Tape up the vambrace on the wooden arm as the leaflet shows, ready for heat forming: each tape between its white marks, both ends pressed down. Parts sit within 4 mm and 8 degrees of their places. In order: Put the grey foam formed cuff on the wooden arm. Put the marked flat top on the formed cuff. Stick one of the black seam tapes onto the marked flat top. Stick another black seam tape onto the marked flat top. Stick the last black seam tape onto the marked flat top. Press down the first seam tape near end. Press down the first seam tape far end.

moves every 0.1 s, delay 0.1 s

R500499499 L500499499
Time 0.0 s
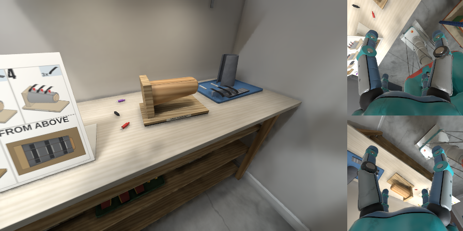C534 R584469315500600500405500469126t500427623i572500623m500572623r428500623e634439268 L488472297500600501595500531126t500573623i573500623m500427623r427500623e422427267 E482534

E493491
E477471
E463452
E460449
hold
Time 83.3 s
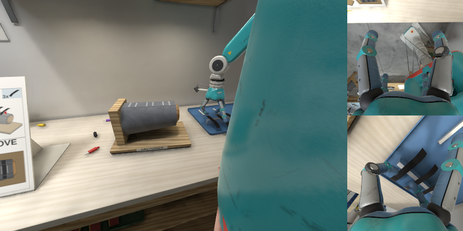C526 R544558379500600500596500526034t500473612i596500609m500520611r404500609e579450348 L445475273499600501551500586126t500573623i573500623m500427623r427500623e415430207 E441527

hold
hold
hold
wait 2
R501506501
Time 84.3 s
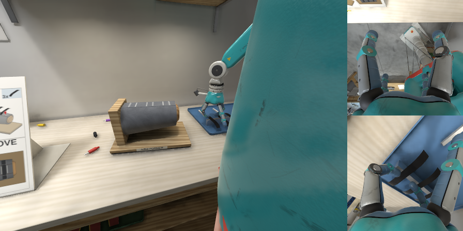C526 R544564380500600500596500526029t500479611i596500609m500521611r404500609e580455348 L445475273499600500551500586126t500573623i573500623m500427623r427500623e415430207 E441527

R501508500
R501504500
hold
R501501499m500500501
Rt500499501
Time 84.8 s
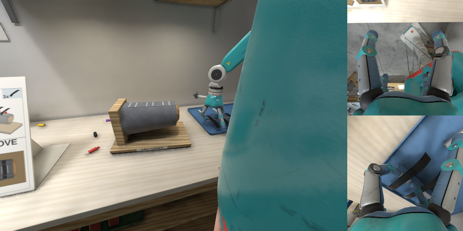C526 R544567380500600500596500527029t500479611i596500609m500521610r404500609e581459349 L445475273499600501551500586126t500573623i573500623m500427623r427500623e415430207 E441527

Rt500502501m500497501
Rt500504501m500496501
hold
Rt500504500m500495500
Rt500504500m500495500
Rm500495500
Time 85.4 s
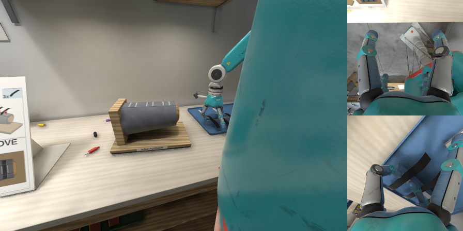C526 R544567380500600500596500527022t500483611i596500609m500518611r404500609e581459349 L445475273499600501551500586126t500573623i573500623m500427623r427500623e415430207 E441527

Rt500503500m500495500
Rt500504500m500496500
Rm500500501
Rt500499500
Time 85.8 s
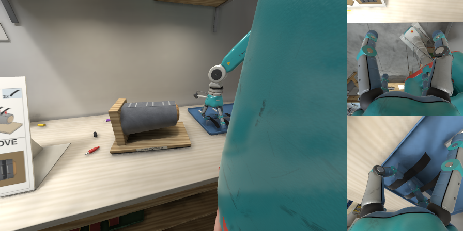C526 R544567380500600500596500527014t500487611i596500609m500514611r404500609e581459349 L445475273499600501551500586126t500573623i573500623m500427623r427500623e415430207 E441527

Rt500503497i499500501m500493496r502500501
Rt500506495i495500504m500487492r505500504
Rt500509493m500484489r505500504
Ri495500504r505500504
Ri495500504r505500504
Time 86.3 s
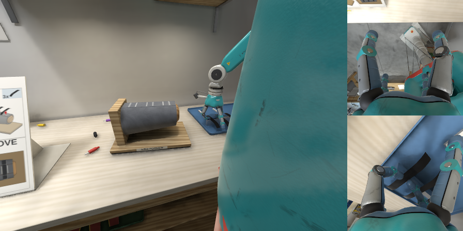C526 R544567380500600500596500527014t500486610i592500612m500514610r408500612e581459349 L445475273499600501551500586126t500573623i573500623m500427623r427500623e415430207 E441527

Ri495500504r505500504
R501500499i494500504r506500504
R501497499i494500504r506500504
R500494499i494500504r506500504
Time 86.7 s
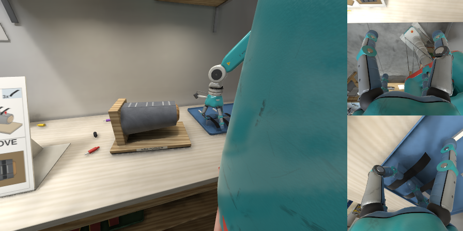C526 R544567380500600500596500527014t500486611i586500616m500513611r414500616e581459349 L445475273499600501551500586126t500573623i573500623m500427623r427500623e415430207 E441527

Rt500510493i494500503r506500503
R500495500
hold
Rt500511492i496500502m500484488r504500502
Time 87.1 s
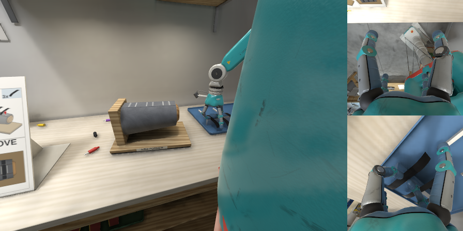C526 R544566380500600500596500526013t500486611i580500620m500513611r421500620e581458349 L445475273499600500551500586126t500573623i573500623m500427623r427500623e415430207 E441527

hold
hold
hold
R500498499501500497500
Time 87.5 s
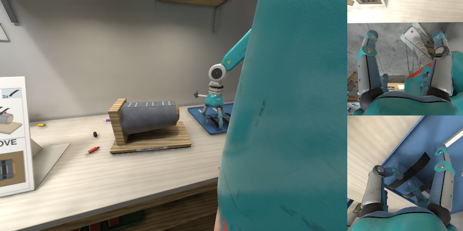C526 R544566380500600500596500526013t500487612i576500622m500513612r424500622e581458349 L445475273499600500551500586126t500573623i573500623m500427623r427500623e415430207 E441527

R500498499502500495500
R499498499502500493500i499500500m500483486
R499498499502500492500
R500500499502500492500t500505498m500492496
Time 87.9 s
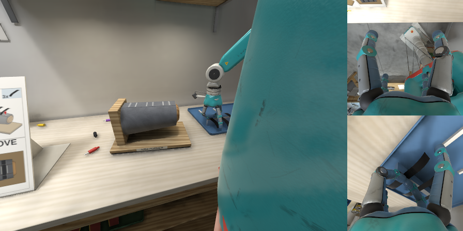C526 R544566380508600502596491526000t500494606i575500622m500504605r424500622e581460349 L445475273499600501551500586126t500573623i573500623m500427623r427500623e415430207 E441527

R500501499502500492500
R500500499502500492500t500499505i521500487m500501506r480500487
R500500499502499494500t500500504m500500504
Rt500502503i518500488m500499503
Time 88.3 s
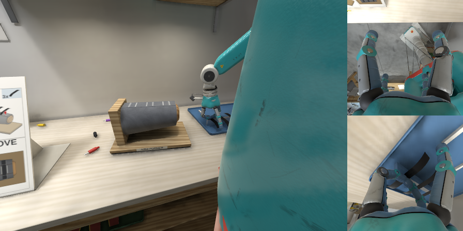C526 R544566380520598505594479526000t500493610i584500618m500504609r416500618e580465350 L445475273499600500551500586126t500573623i573500623m500427623r427500623e415430207 E441527

R501499500500500499500t500504501m500498501
Rt500503498i502500498m500495497r498500498
Rt500504497i496500503m500492495r505500504
R501499500t500502498i495500504m500495497
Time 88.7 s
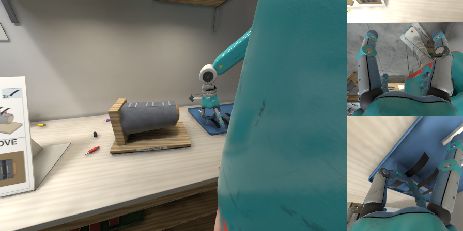C526 R544566380521598506594478526000t500495611i595500609m500504612r405500610e580466351 L445475273499600501551500586126t500573623i573500623m500427623r427500623e415430207 E441527

Ri495500504r505500504
Ri495500504r505500504
Rt500502498i495500503
Rm500496497
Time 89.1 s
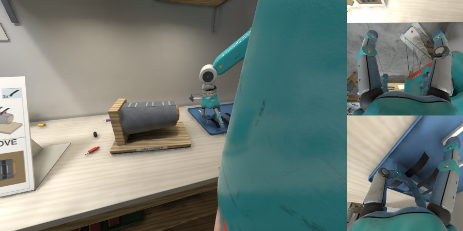C526 R544566380521598506594478526000t500494611i590500614m500504611r411500614e580466351 L445475273499600501551500586126t500573623i573500623m500427623r427500623e415430207 E441527

R500498500t500501498i498500501m500497497
R500493500500500502500t500497499i502500499m500502498r498500498
R500489500499500504500t500489501i506500496m500512500r494500495
R501488499498500506500t500485501i508500494m500518501r493500494
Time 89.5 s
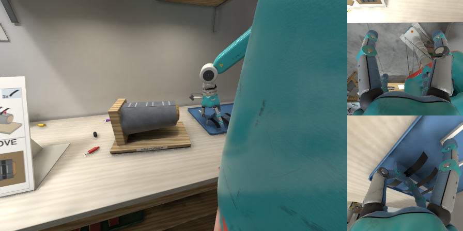C526 R544564380520598506594480526000t500492611i588500615m500505610r412500615e580464350 L445475273499600500551500586126t500573623i573500623m500427623r427500623e415430207 E441527

R501490499498500509500t500487501i507500494r493500494
R502492500497500510500r495500496
R502493500497500510500
R501494500498501508500
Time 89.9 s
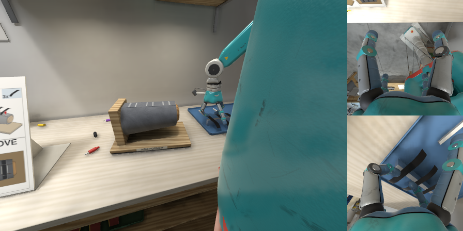C526 R544561380507600502596492527029t500478612i595500609m500521611r404500609e580456349 L445475273499600500551500586126t500573623i573500623m500427623r427500623e415430207 E441527

R501495500499501506500t500501500m500500499
R500497500
hold
hold
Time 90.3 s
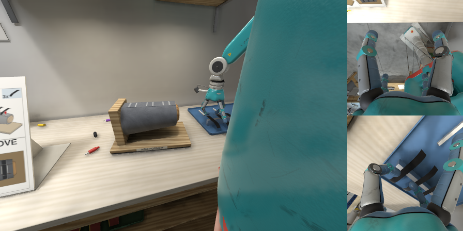C526 R544560380500600501596500526029t500479612i596500608m500521611r403500608e579452348 L445475273499600501551500586126t500573623i573500623m500427623r427500623e415430207 E441527

hold
Rm500500501
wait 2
R502505499
R502511499500499501500
R502512499
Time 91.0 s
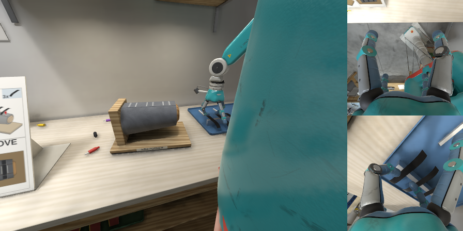C526 R544561380500600500596500526029t500479612i596500608m500521612r403500608e580453348 L445475273499600501551500586126t500573623i573500623m500427623r427500623e415430207 E441527

R501511499
R501509499
R501508499
hold
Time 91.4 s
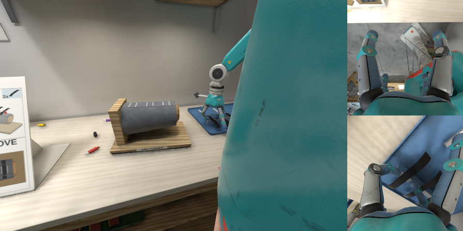C526 R544566380500600500596500527029t500479612i596500608m500521611r403500608e581458349 L445475273499600501551500586126t500573623i573500623m500427623r427500623e415430207 E441527

hold
Rt500499500
hold
Rt500504500m500496500
R500501500m500495500
hold
Rt500504500m500496500
